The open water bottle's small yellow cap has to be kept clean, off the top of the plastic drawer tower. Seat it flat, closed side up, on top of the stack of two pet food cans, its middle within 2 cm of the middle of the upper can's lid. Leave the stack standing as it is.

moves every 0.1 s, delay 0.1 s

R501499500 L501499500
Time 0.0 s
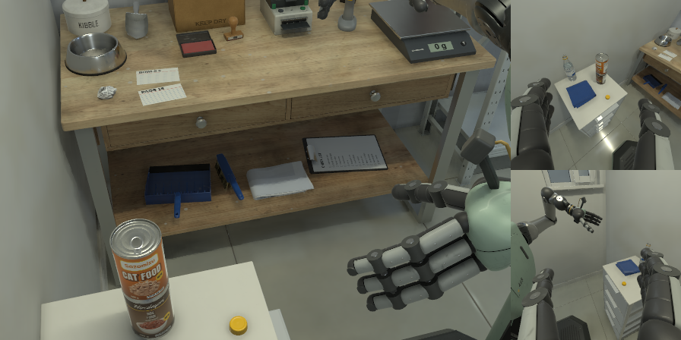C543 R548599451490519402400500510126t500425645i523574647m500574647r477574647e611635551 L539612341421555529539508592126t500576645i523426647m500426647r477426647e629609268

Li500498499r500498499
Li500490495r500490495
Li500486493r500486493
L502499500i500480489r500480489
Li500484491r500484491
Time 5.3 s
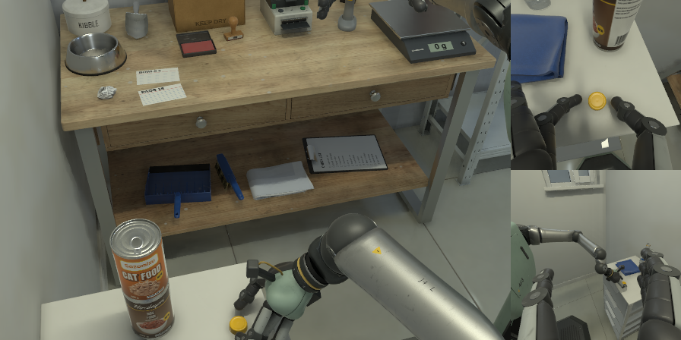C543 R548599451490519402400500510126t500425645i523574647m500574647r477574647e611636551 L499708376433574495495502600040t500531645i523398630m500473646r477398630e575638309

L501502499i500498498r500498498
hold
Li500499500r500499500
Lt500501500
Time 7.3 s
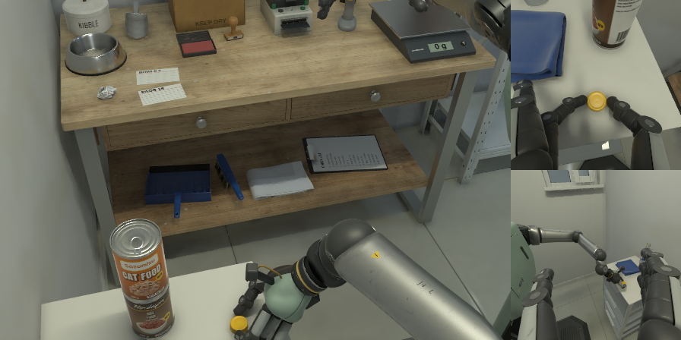C543 R548599451490519402400500510126t500425645i523574647m500574647r477574647e611636551 L499709376433574495495502600028t500525645i523408638m500480646r477406636e575638309

L500471500i500497498m500503500r500499499
L499461500500502500500r500498498
L497454500t500497500
L496452500500502500500i500496497m500504499r500496497
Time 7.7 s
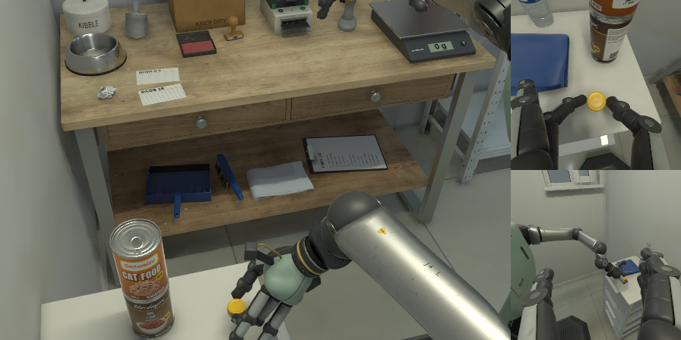C543 R548599451490519402400500510126t500425645i523574647m500574647r477574647e611636551 L498695376433574497497502600028t500525644i523407637m500479647r477409638e573633309

L494452501500502500500e491462503
L492451501500502500500e491446504
L490452501t500497499m500505498e492442507
L487454502500502499500e496446509
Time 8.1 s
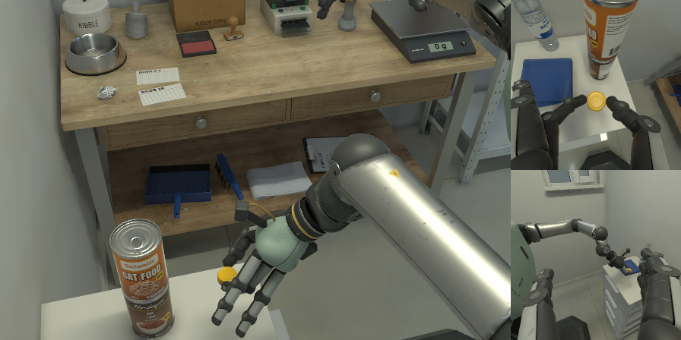C543 R548599451490519402400500510126t500425645i523574647m500574647r477574647e611635551 L494674377432574499500502600028t500525645i523405636m500479647r477406637e570616310

L484455502e499456509
L479457502500502500500e498470511
L475460503500502500500
L471468503500502500500
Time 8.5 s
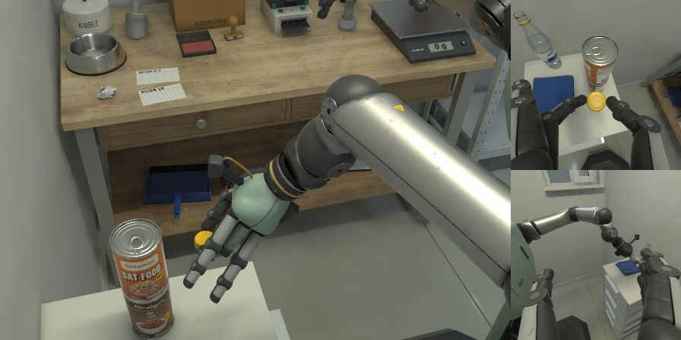C543 R548599451490519402400500510126t500425645i523574647m500574647r477574647e611635551 L485655378433574500503502600028t500525645i523405635m500479646r477406637e569597313

L468477503
L470487504
L476494504
L483498501
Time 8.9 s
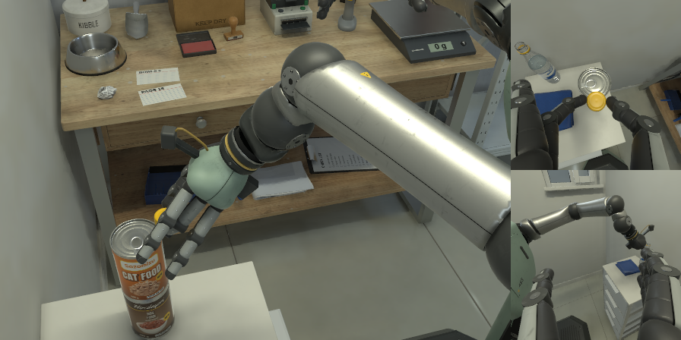C543 R547599451490519402400500510126t500425645i523574647m500574647r477574647e611635551 L472647380433575501504502600028t500525645i523405635m500479646r477406637e566593321

L488500500
L495501499
hold
hold
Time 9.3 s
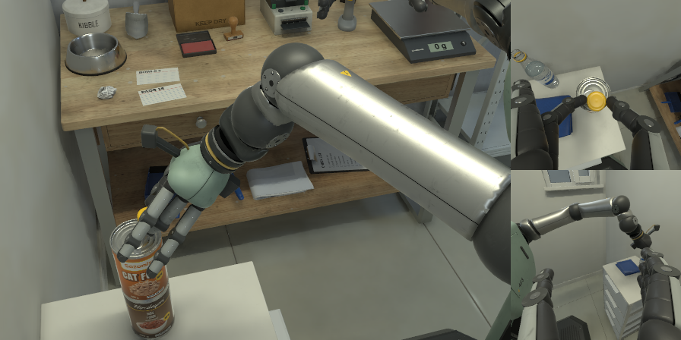C543 R548599451490519402400500510126t500425645i523574647m500574647r477574647e611635551 L467647380433574501504502600028t500525645i523405635m500479646r477406637e565593325

L497501498
L491505497
L490510496
L492513496
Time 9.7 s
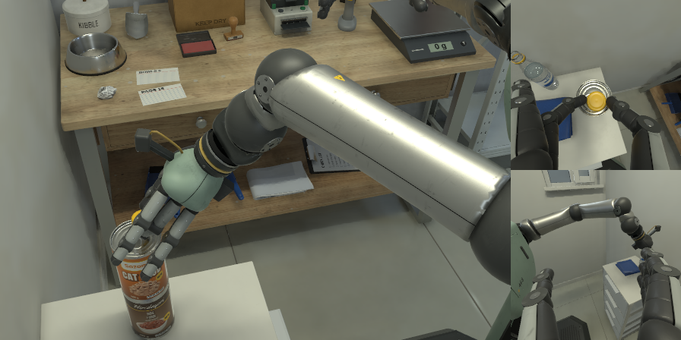C543 R548599451490519402400500510126t500425645i523574647m500574647r477574647e611635551 L464649380433574501504502600028t500525645i523405635m500479646r477406637e564594326

L496513497
L499511498
L501506499
L502503499
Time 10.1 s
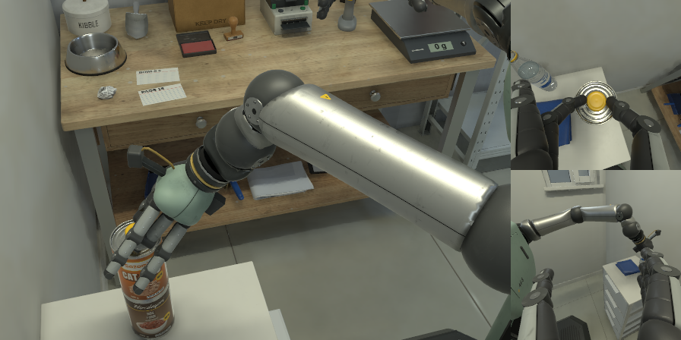C543 R548599451490519402400500510126t500425645i523574647m500574647r477574647e611635551 L462654379433574501504502600028t500525645i523405635m500479646r477406637e563597327

L502501499
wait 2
L502499499t500498500m500502500r500499499
L502498499t500500501m500500501r500499500
Lt500501500m500499500
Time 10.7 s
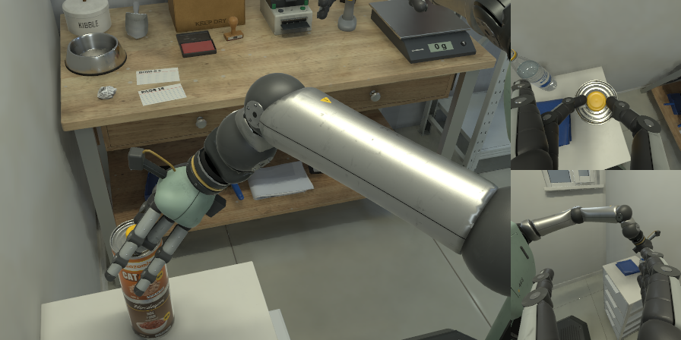C543 R548599451490519402400500510126t500425645i523574647m500574647r477574647e611635551 L462655379433574501504502600029t500525645i523405635m500479646r477407637e563598327

Lr500499499
Lt500502499m500499499
hold
Lt500504500m500497500
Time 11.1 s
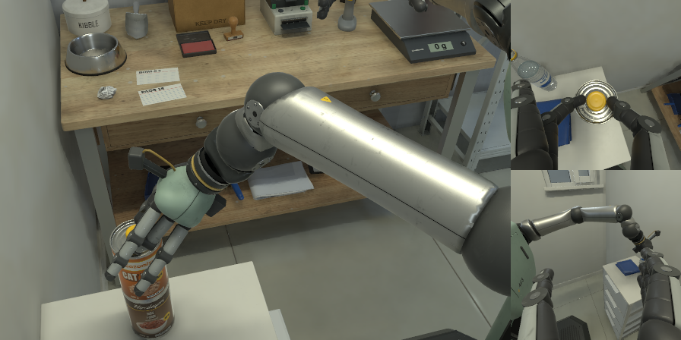C543 R548599451490519402400500510126t500425645i523574647m500574647r477574647e611635551 L462655379433574501504502600031t500526645i523405635m500477646r477406636e563597327

Lt500503500i500498498m500496500r500498499
Li500496496r500495496
L501498499m500497500r500494495
L501494499t500504500i500492493m500495500r500494495
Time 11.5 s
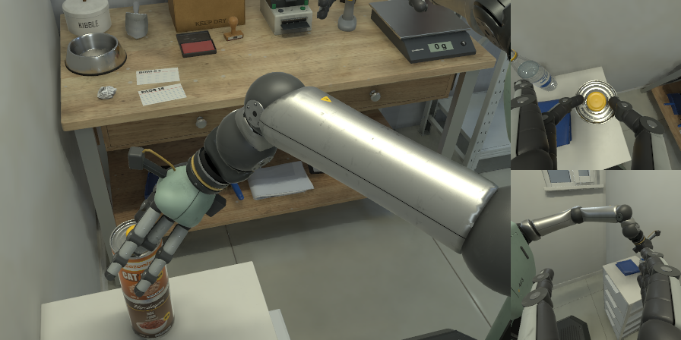C543 R548599451490519402400500510126t500425645i523574647m500574647r477574647e611635551 L462655379433574501504502600038t500529645i523405636m500474646r477403634e563597327

L503489500t500507500i500493494m500492500
L506481500500501499500t500510500m500489500r500497497
L510474499500501498500t500512500m500488500
L518468498500500497500t500512500i500496496m500489500
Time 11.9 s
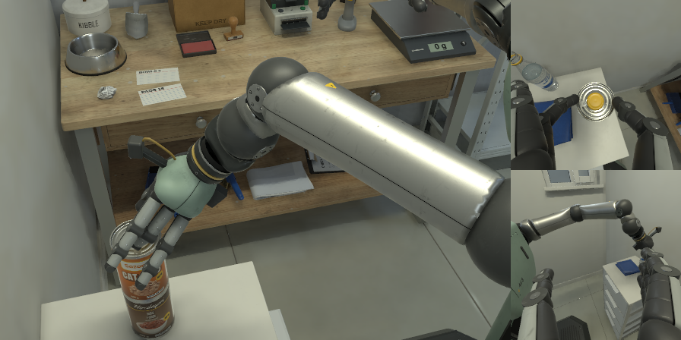C543 R547599451490519402400500510126t500425645i523574647m500574647r477574647e611635551 L463649379434575502505502600052t500535645i523401632m500465646r477399630e564595327

L525465498500500497500
L528469498500500497500
L527475499500500497500e510475496
L523481499e511473497
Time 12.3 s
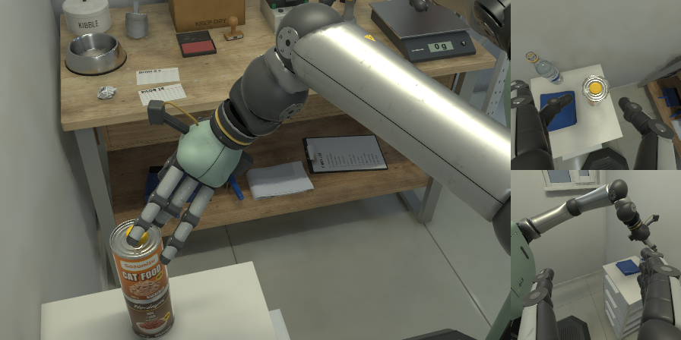C543 R548599451490519402400500510126t500425645i523574647m500574647r477574647e611636551 L473635379437577502505502600070t500545645i523401633m500457646r477398629e567587324

L518487499e509479498
L511494499500500499500e505489500
hold
L501499499
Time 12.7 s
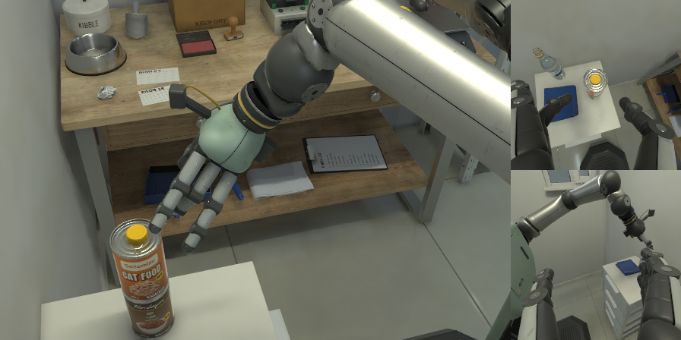C543 R548599451490519402400500510126t500425645i523574647m500574647r477574647e611636551 L479631379438578501505502600071t500545645i523401633m500457646r477398629e571577322

hold
hold
hold
hold
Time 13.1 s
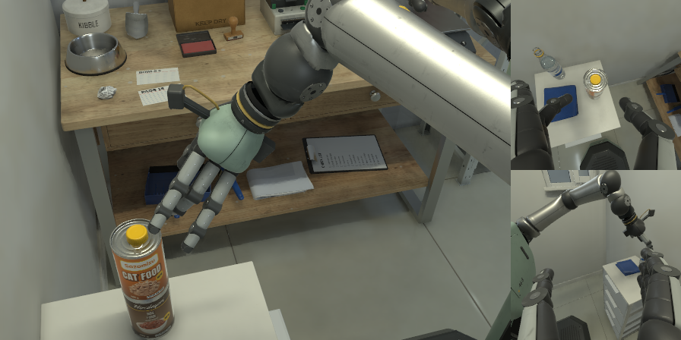C543 R548599451490519402400500510126t500425645i523574647m500574647r477574647e611636551 L479631379438579502505502600071t500545645i523401633m500457646r477398629e571577322

hold
hold
hold
hold
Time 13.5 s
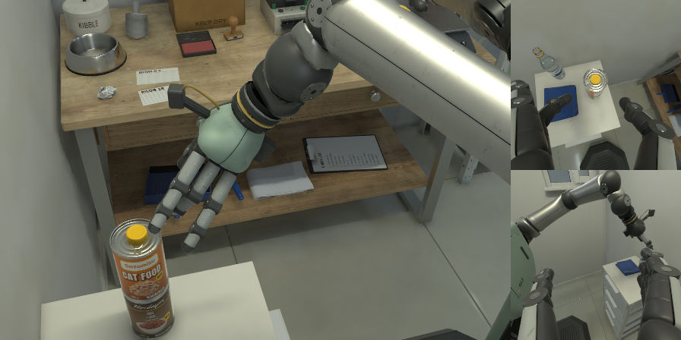C543 R548599451490519402400500510126t500425645i523574647m500574647r477574647e611636551 L479631379438579502505502600071t500545645i523401633m500457646r477398629e571577322

L502499499
hold
hold
hold
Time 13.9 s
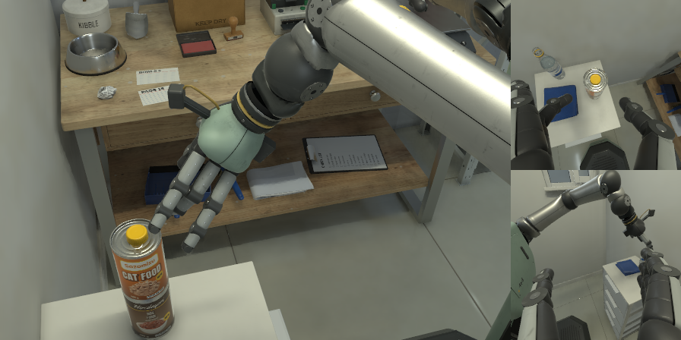C543 R548599451490519402400500510126t500425645i523574647m500574647r477574647e611636551 L479631379438579502505502600071t500545645i523401633m500457646r477398629e571577322

done
